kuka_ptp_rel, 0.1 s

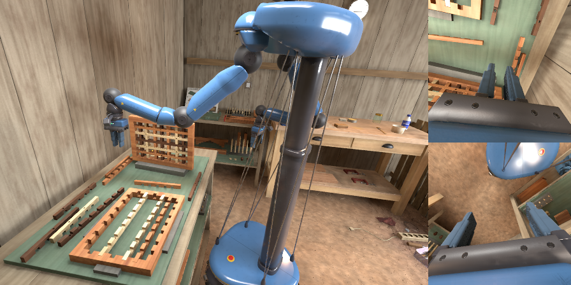R joints -9 -42 138 0 -96 8, 185 -200 942, 0 0 -100, 0 100 0, 94. L joints 36 39 71 0 -110 -97, 536 555 1055, 0 1 -100, 87 50 0, 20. Torso joints 801. Base. Camera -377 1008 1472, 56 -74 -38, -78 -62 6

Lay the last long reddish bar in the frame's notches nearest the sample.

L: PTP_REL {A1 -1.93, A2 2.68, A3 -3.87, A4 0.00, A5 1.18, A6 1.93}
